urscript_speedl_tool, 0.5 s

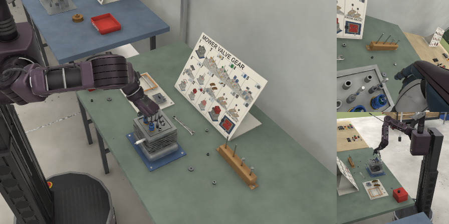R -57 892 866, -1 100 4, 89 3 -45, 60, tips 13 -10 103, 13 87 104, 5 37 62, -8 34 55, -18 33 50. Base. Camera 1080, 1 70 71, 100 -1 0

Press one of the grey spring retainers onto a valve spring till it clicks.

speedl(in_tool([0.015, -0.022, -0.105, 0.00, 0.00, 0.00]), a=5)
rq_move(142)
set_thumb([0.000, 0.037, -0.023])
set_index([0.000, -0.035, -0.020])
set_middle([0.000, 0.000, 0.000])
set_ring([0.000, 0.000, 0.000])
set_little([0.000, 0.000, 0.000])
set_base([0.000, 0.000, 0.000])
